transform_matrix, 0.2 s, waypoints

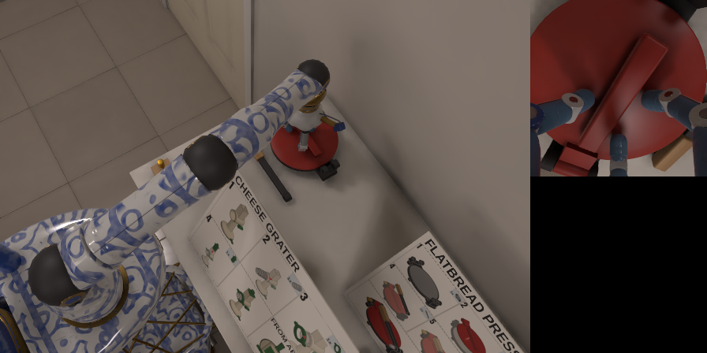R 676 78 57, -1 -1 -100, -100 5 1, 49, tips 0 -34 147, 28 16 146, -28 16 146. Base. Camera 251 -328 1162, 23 30 -92, 83 -56 3
matrix: -0.050 -0.999 -0.009 0.676 -0.999 0.050 -0.012 0.078 0.012 0.008 -1.000 0.057; gripper: 0.049; thumb: 0.000 -0.034 0.147; index: 0.028 0.016 0.146; middle: -0.028 0.016 0.146
base: 0.000 0.000 0.000

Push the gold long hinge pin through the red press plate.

gripper: 0.047; thumb: 0.000 -0.032 0.147; index: 0.027 0.016 0.147; middle: -0.028 0.016 0.147
